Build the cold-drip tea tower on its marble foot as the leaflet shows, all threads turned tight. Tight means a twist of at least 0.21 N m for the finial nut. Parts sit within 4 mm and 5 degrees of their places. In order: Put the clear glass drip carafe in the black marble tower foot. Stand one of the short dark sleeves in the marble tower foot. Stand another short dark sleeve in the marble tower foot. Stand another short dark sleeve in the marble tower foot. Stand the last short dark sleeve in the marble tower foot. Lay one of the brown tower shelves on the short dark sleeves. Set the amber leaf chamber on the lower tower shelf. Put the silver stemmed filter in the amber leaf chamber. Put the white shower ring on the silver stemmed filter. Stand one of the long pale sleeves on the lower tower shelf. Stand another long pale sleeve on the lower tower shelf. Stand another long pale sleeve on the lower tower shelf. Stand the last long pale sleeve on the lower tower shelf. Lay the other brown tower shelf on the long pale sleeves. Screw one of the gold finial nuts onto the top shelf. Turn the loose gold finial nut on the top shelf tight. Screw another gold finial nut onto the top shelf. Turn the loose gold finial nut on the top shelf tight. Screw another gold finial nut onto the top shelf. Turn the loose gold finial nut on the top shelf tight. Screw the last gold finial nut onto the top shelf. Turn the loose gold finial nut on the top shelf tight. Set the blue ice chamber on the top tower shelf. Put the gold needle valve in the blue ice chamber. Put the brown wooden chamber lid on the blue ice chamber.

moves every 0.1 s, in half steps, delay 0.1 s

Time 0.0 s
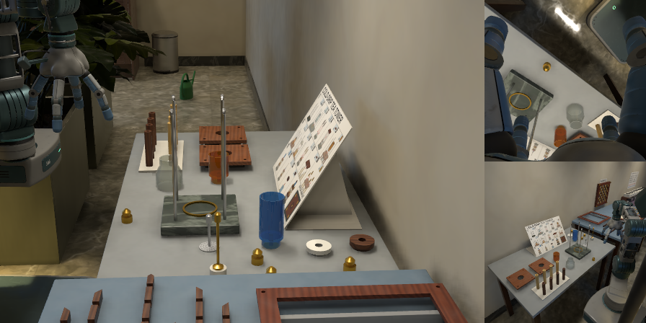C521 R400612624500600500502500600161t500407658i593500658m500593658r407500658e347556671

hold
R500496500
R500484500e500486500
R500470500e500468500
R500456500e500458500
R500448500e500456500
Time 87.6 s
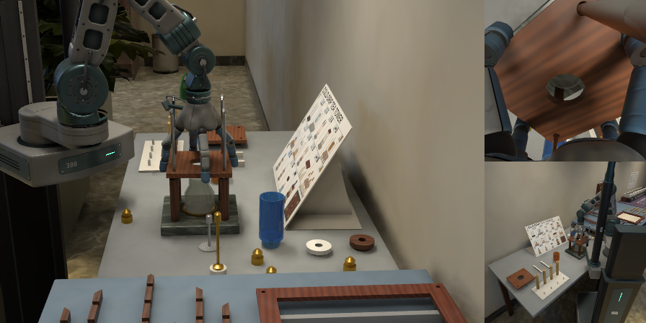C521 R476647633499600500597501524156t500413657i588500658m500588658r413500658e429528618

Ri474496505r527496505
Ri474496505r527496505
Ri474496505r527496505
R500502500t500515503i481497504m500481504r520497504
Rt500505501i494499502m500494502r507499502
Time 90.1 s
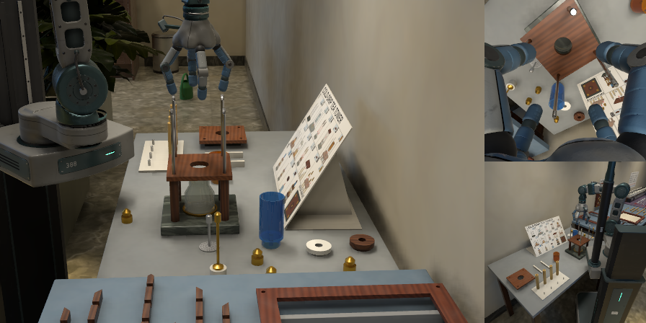C521 R475597636500600500597500524100t500441658i560500658m500560657r440500658e408525610

R497492594t500512498i483500498m500483498r517500498
R496514604500500500500t500498501i503500501m500503501r496500501
R497534601i504500500
R499554593
R501568585m500504500r496500500
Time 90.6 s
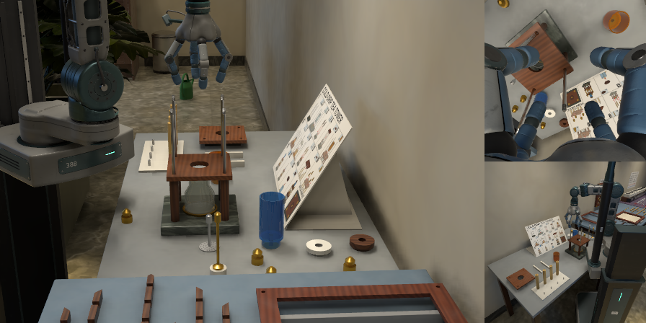C521 R475601664500600499597500524090t500445658i554500657m500554658r446500658e419525620

R503578577
R504584567
R509590559
R513594555
R518596552
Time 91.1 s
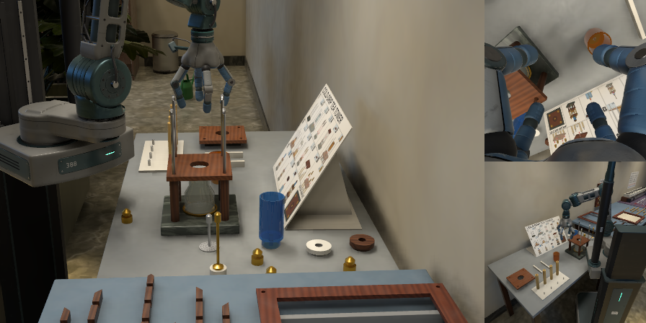C521 R476622680500600499597501524092t500445658i556500657m500556657r444500658e429526632

R523596547
R526594545
R527590542
R524580537
R522566529
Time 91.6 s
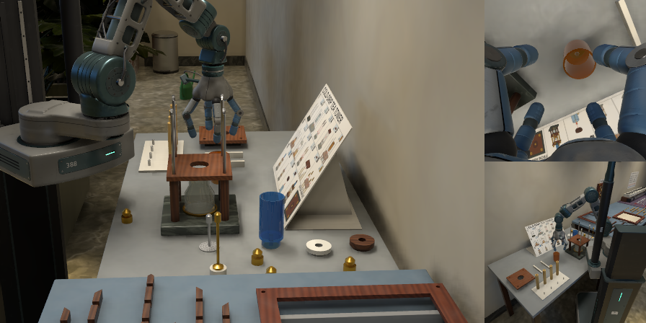C521 R482646693499600499597501524092t500445658i556500657m500556657r444500658e443534651

R516552519
R510536510
R504518502
R502504499
hold
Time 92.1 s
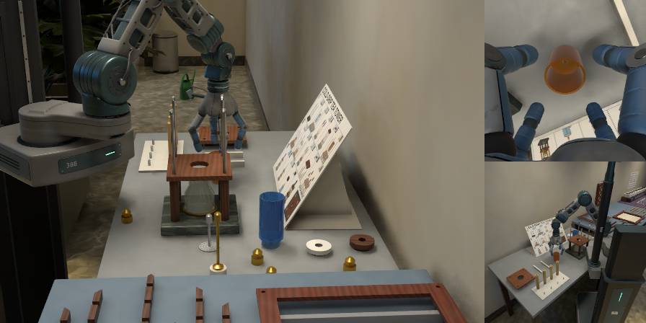C521 R485656697500600500597500524092t500445658i556500657m500556657r444500658e450540659

hold
R500522500t500509500i492500500m500492500r508500500
R500544500t500512500i488500500m500488500r512500500
R500548500t500512499i488500500m500488500r512500500e515526514
R500538500t500513499i488500500m500488500r512500500e512524509
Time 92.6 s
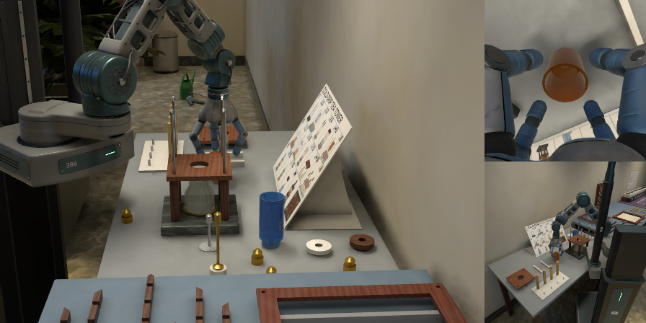C521 R485663697500600500597500524072t500456658i546500657m500546658r454500658e453544662

R499522498t500508500i488500500m500488500r512500500
Ri494500500m500495500r505500500
Rt500504500i495500500m500495500r505500500
Rt500503499i497500499m500496499r504500499
Rt500508497i489500496m500488496r512500496
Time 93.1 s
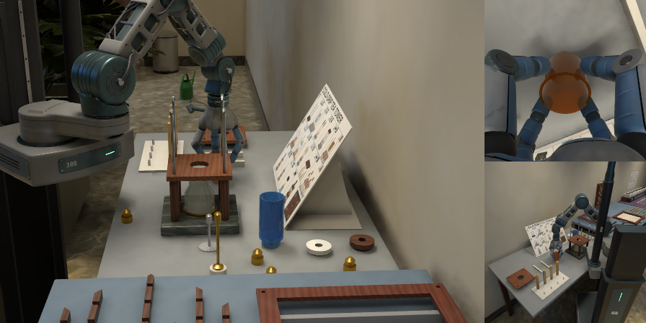C521 R485666697500600500597500524055t500464658i537500657m500537658r463500658e454545663

Rt500512495i482500493m500481493r519500493
Rt500513495i481500493m500480492r520500492
Rt500512496r519500493
hold
hold
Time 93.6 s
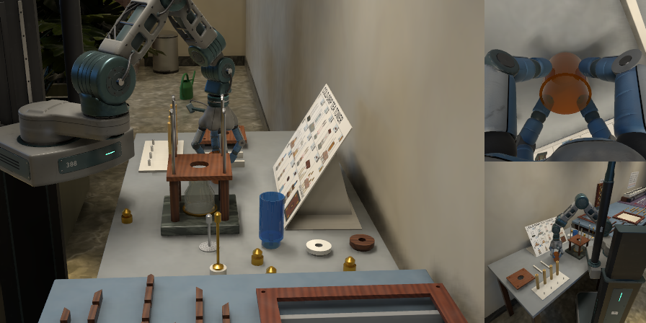C521 R485666697500600500597500524051t500465657i535500657m500536657r465500657e454546663

hold
R500474500
R498450497500502500500
R490432483500508500500
R480424470500512500500
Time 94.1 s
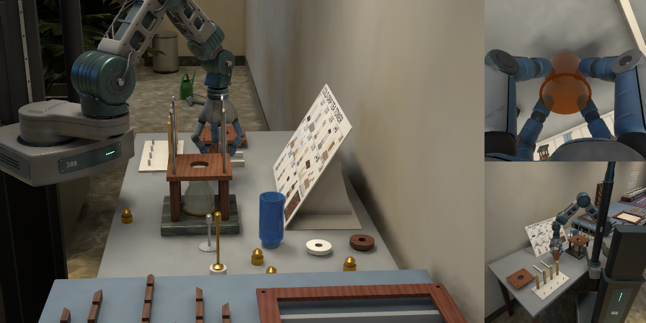C521 R484658695500600500598500522051t500465657i535500657m500536657r465500657e450540658

R472414461500516500500
R470408457498518501500
R473402458498518501500
R476400458498516501500
R481402455499516503500
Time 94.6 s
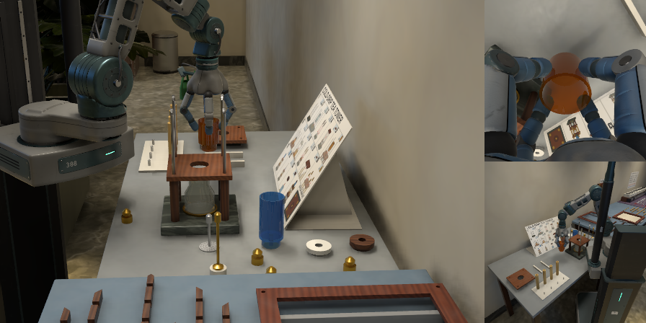C521 R478636686501600500600499508051t500465657i535500657m500535657r465500657e438530644

R485404451499518503500
R490408443498518501500
R493412437500518500500
R497418428500518500500
R500428417498518501500
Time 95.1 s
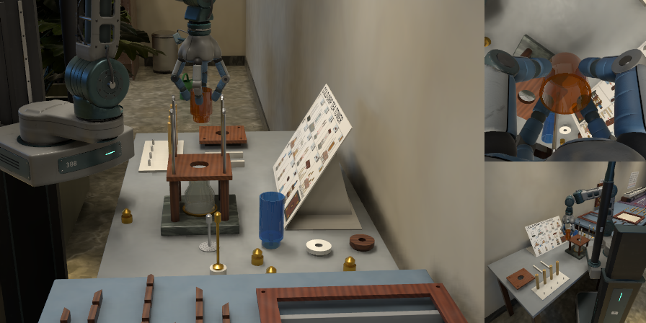C521 R475611671501600501600499492051t500465657i535500657m500535657r465500657e424525626

R502438408498518501500
R502448404499518503500
R503460401499518503500
R505472405498516501500
R505488416497514499500
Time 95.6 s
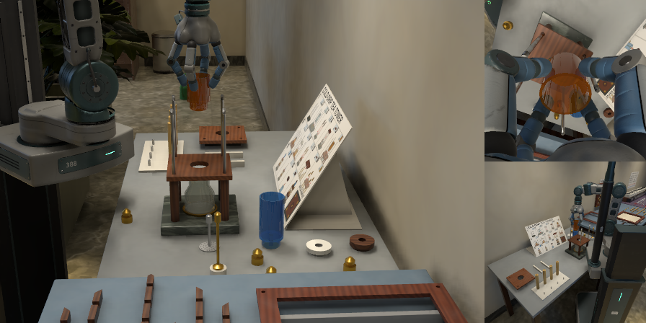C521 R475597646500600501597500476051t500465657i535500657m500535657r465500657e412525614

R502504432498512501500
R503524457500508500500
R502544480
R500568493
R499586498
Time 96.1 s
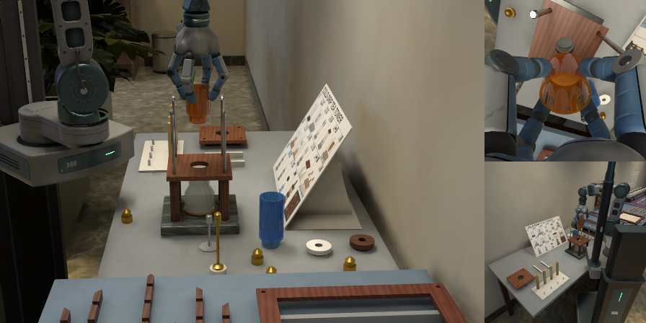C521 R476603634500600501595500469051t500465657i535500657m500535657r465500657e408525611

R500586500
R498574501
R498558501
R500540500
R500520500
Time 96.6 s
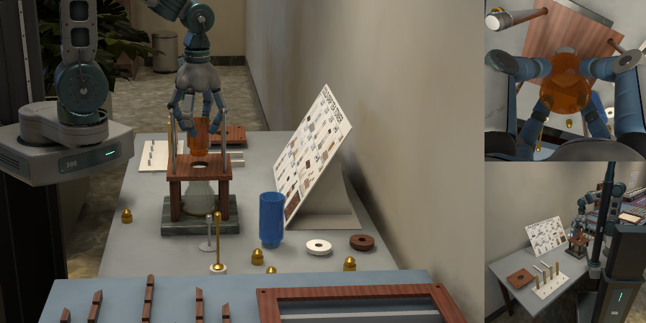C521 R476623633500600500595500469051t500465657i535500657m500535657r465500657e414525613

hold
hold
hold
R500500500
R500502500
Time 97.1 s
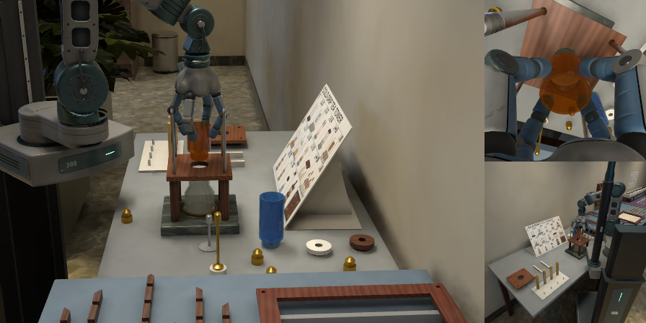C521 R476625633500600500595500469051t500465657i535500657m500535657r465500657e415525613

R498504501
R498508501
R500510500
R500510500
R500510500
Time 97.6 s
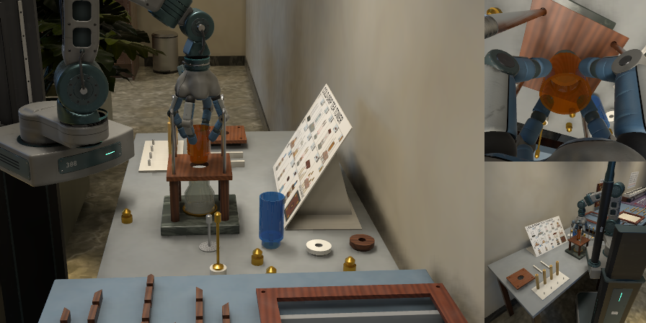C521 R476627634500600500595500469051t500465657i535500657m500535657r465500657e417525613

R500510500
R500510500
R500510500
R500510500
R500508500
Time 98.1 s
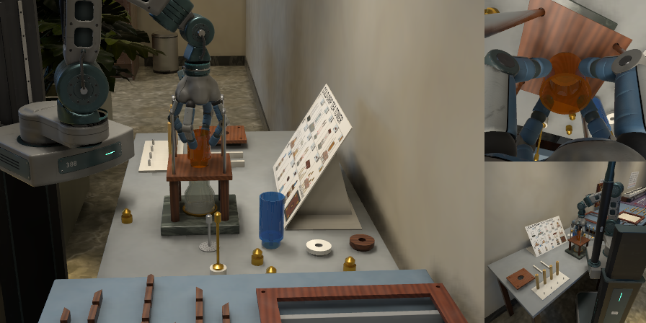C521 R476630634500600500595500469051t500465657i535500657m500535657r465500657e418525614

R500508500
R500510500
R500510500
R500510500
R500510500
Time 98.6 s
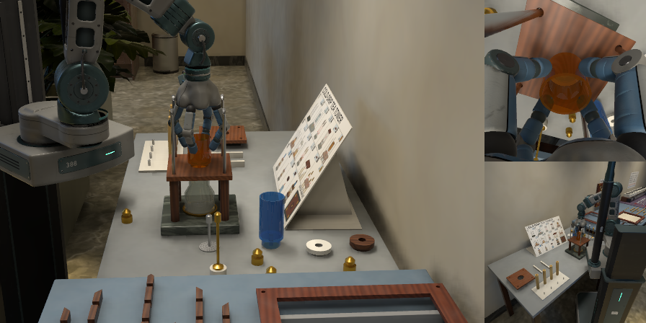C521 R476633634500600500595500469051t500465657i535500657m500535657r465500657e420526615

R497510499
R497508499
R500504500
R500498500
hold
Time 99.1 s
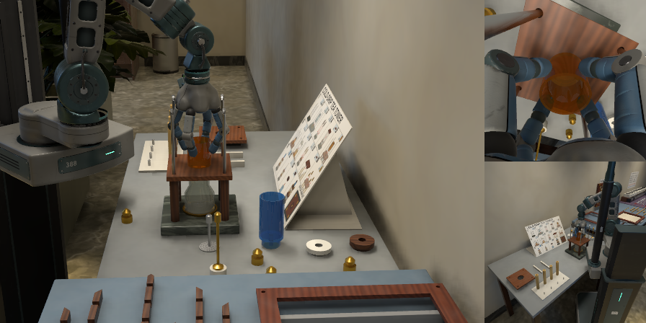C521 R476635634500600500595500469051t500465657i535500657m500535657r465500657e421526615

Rt500511496i482501493m501480492r519501493
Ri482501493m501480492r519501493
Ri482501493m501480492r519501493
Ri482501494m501481493r519501493
R500500500t500507498i488501496m501487496r512501496
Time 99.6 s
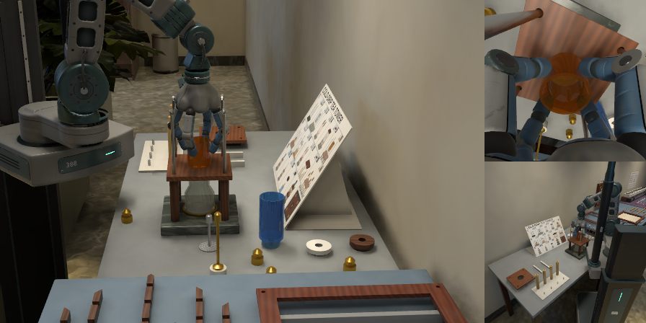C521 R476634634500600500595500469051t500465657i535500657m500535657r465500657e421526615

Rt500502499i497500499m500497499r503500499
R500498500t500498500i502500500m500502500r498500500
Rt500497500i504500500m500504500r496500500
Rt500494500i507500500m500506500r493500500
Rt500487500i513500500m500512500r487500500
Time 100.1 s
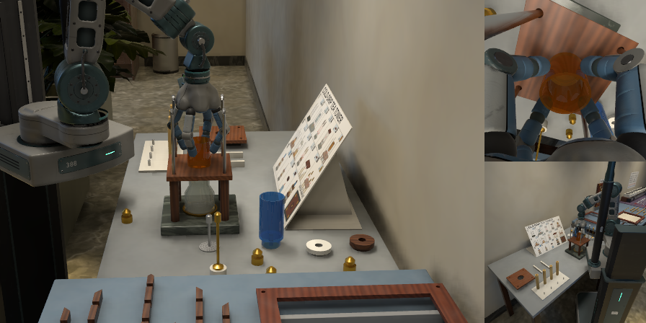C521 R476634634500600500595500469057t500462657i538500657m500538657r462500657e421526615

Rt500489500i510500500r490500500
hold
R500488500t500511500i489500500m500489500r511500500
R500468500t500511500i489500500m500489500r511500500
R499442498t500511500i489500500m500488500r512500500
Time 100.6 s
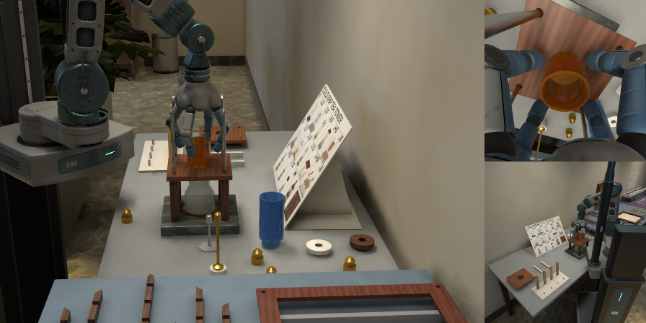C521 R476632634500600500595500469068t500457657i544500657m500544657r456500657e420526615

R499416498t500501500i497500500m500497499r503500499
R500400500t500510497i484500495m500483495r517500495
R501396502t500504500i496500500m500496500r504500500
R500402500t500502501i498500501
R500412500t500499501i501500501m500501501r499500501
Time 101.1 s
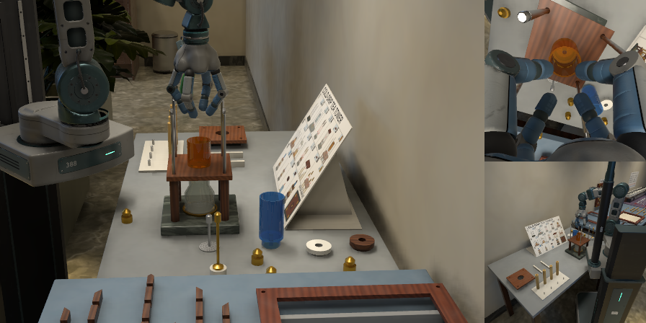C521 R476606634501600501595499469045t500467656i531500656m500531656r469500656e408525611

R499428491t500511496i482500493m500482493r518500493
R497446471t500502499i497500499m500497499r503500499
R494466446498502501500t500509497i487500495m500487495r512500495
R490490420498506501500t500495503i510500504m500511504r489500504
R493516409498508501500m500510504r490500504
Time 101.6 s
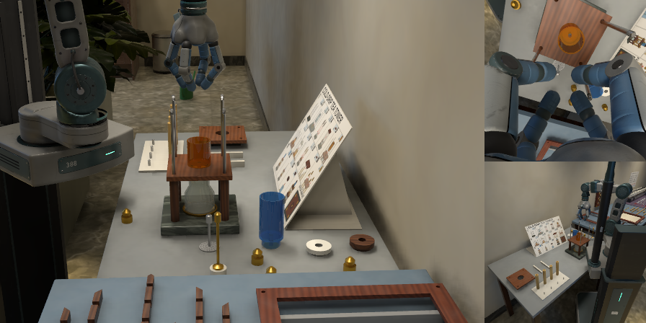C521 R475594625501600500595499468029t500473654i522500653m500521653r478500653e404525610

R498542409500508500500t500494503
R503564417500506500500
R508580430500506500500
R512590445498508501500
R516596456497508499500
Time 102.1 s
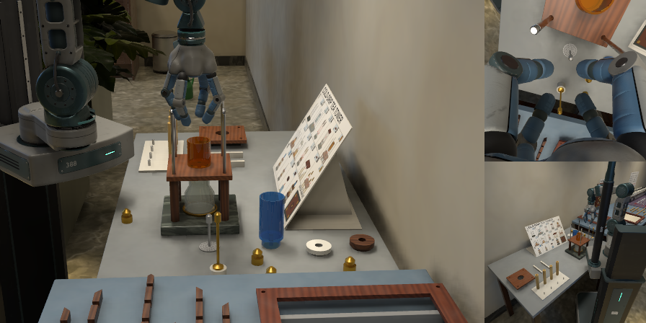C521 R475609604500600501592501462046t500468658i532500657m500532657r468500657e405525607

R519600466499508498500
R523602475499508498500
R523604484499506498500
R523604491
R520598495
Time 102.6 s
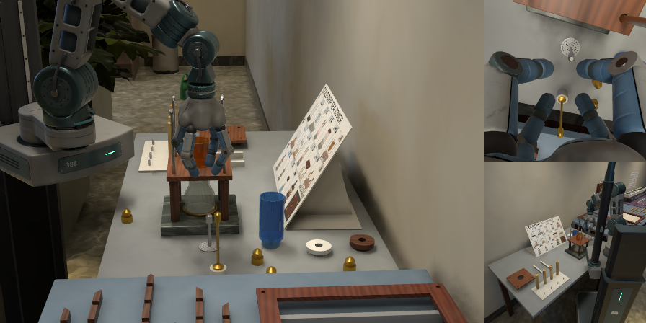C521 R481636596499600500590501456046t500468658i532500657m500532657r467500657e422527604

R515586498
R510570501
R505552501
R501534502
R501516502
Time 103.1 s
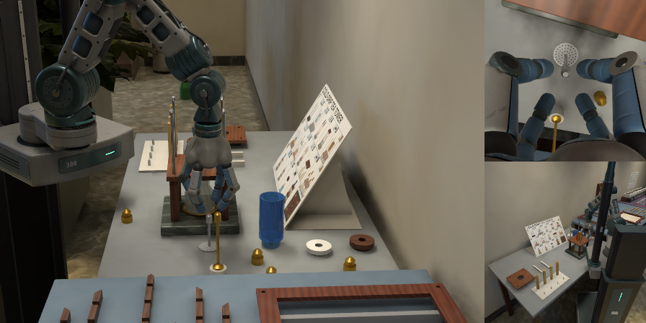C521 R484655596499600500590501456046t500468658i532500657m500532657r467500657e438534602

hold
hold
hold
R500518500t500511500i491500501m500489500r510500500
R500534500t500512500i489500501m500488500r512500500
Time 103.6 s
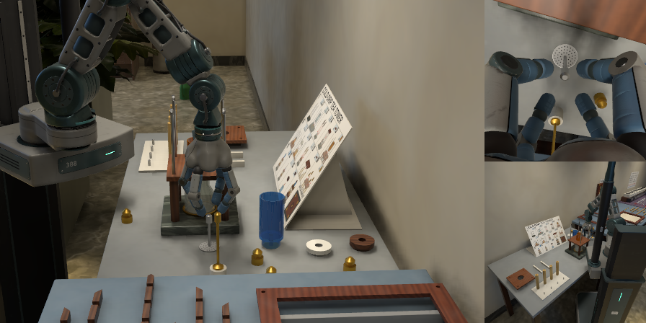C521 R484657596500600500590500456046t500468658i532500657m500532658r468500657e440534602

R500538500t500513500i489500500m500488500r512500500
R500530500t500512500i487500500m500487500r512500500
R500518500t500506500i494500500m500495500r510500500
Rt500506500i494500500m500494500r505500500
Rt500502499i498500499m500498499r501500499
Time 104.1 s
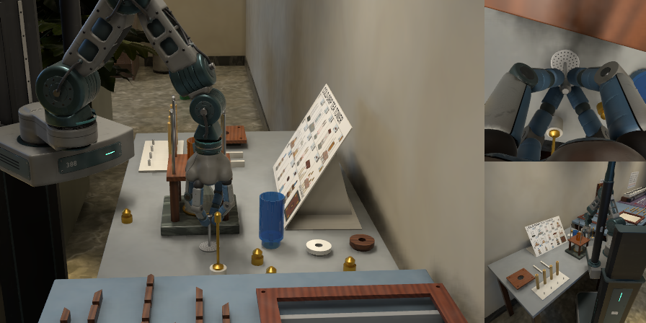C521 R484664596500600500590500456013t500485658i516500658m500516658r485500658e445538601

Rt500506497i493500496m500492496r505500496
Rt500508495i488500494m500487493r511500494
Rt500509495i488500493m500486492r513500493
Ri488500494r512500494
Rm500486493
